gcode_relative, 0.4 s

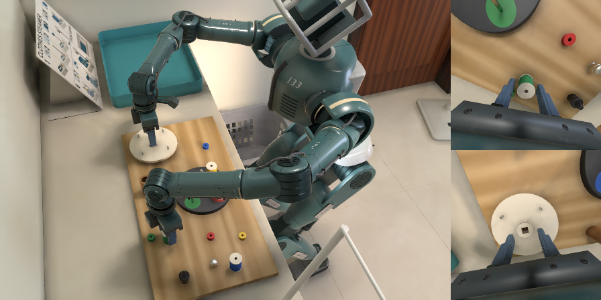R 532 -64 75, 0 1 -100, -1 100 1, 48. L 560 285 54, 0 0 -100, -26 97 0, 44. Base. Camera 602 914 1045, -21 -64 -74, -95 31 0

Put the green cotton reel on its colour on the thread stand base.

T2 G91 G1 X-0.3 Y-0.1 Z-0.8 A0.0 B0.0 C0.0 S24.3
